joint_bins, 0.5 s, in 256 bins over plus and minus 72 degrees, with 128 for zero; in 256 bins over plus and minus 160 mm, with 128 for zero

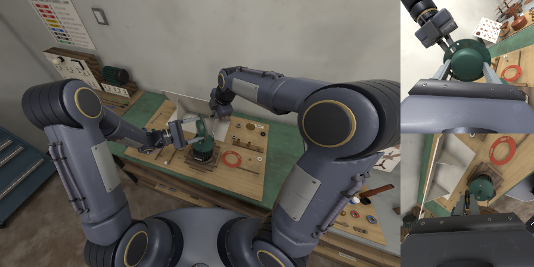R joints -42 29 -27 90 -5 52 90, 521 -68 328, 28 13 -95, -90 -31 -30, 11. L joints -10 38 -17 121 102 75 145, 458 6 308, 34 -94 -1, -56 -19 -80, 75. Torso joints 565. Base. Head 0 52. Camera 49 0 792, 62 0 -79, 0 -100 0

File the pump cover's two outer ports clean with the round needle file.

131 127 128 128 128 127 125 0 128 128 128 128 128 128 128 151 128 128 128 128 128 128
